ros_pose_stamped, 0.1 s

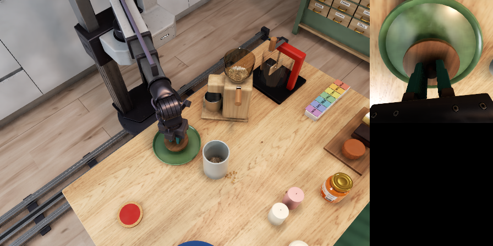R 599 -194 59, 0 0 -100, 86 50 0, 19. Camera 1071 -463 954, -46 31 -83, 65 75 -8
pose: {position: {x: 0.5985, y: -0.1939, z: 0.0588}, orientation: {x: 0.498, y: 0.867, z: -0.001, w: 0.000}}
gripper: {position: 0.0186}

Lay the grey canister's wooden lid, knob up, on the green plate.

pose: {position: {x: 0.5986, y: -0.1939, z: 0.0378}, orientation: {x: 0.498, y: 0.867, z: -0.001, w: 0.000}}
gripper: {position: 0.0000}
